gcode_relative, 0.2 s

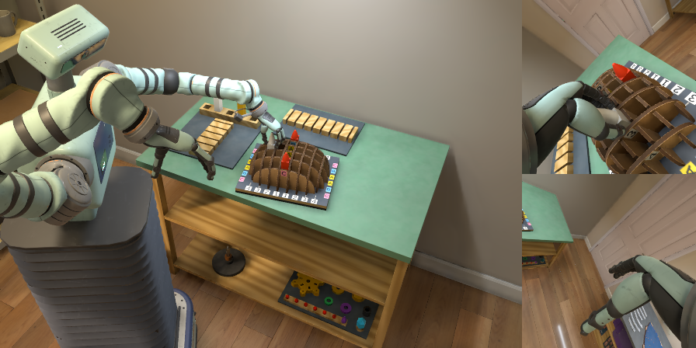R 336 -352 600, 0 0 -100, 100 0 0, 81, tips 13 -10 103, 18 89 104, 3 90 105. L 554 304 143, -1 -1 -100, -92 40 1, 27, tips 13 -19 106, 18 -59 106, 4 -58 106. Base. Camera 442 -1022 1190, 4 74 -67, 100 -6 0

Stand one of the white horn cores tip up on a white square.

T2 G91 G1 X0.0 Y0.0 Z0.0 A0.0 B0.0 C0.0 S39.6
T2 M100 (thumb) -0.6 5.6 -0.6
T2 M100 (index) 0.0 -6.5 -0.1
T2 M100 (middle) 0.0 -6.5 -0.2
